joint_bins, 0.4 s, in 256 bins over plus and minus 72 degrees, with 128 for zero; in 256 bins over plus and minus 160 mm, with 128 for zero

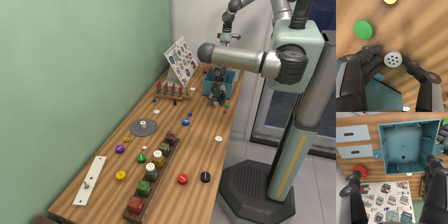R joints -19 129 23 131 -64 26 61, 399 -336 270, 1 0 -100, 0 100 0, 126, tips 0 -75 145, 23 74 147, 0 74 147, -23 74 147. L joints 92 -8 -117 96 -62 -2 53, 385 -97 19, 1 -2 -100, 77 64 0, 40, tips 0 31 145, 23 -28 147, 0 -27 147, -23 -27 147. Torso joints 789. Base. Camera 213 1126 859, 32 -73 -60, -93 -36 -5

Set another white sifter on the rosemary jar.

128 128 128 128 128 128 128 255 128 128 128 128 128 128 128 128 128 128 128 128 128 128 128 128 128 128 128 39 128 125 127 128 130 127 128 131 127 128 130 127 128 128 128 128
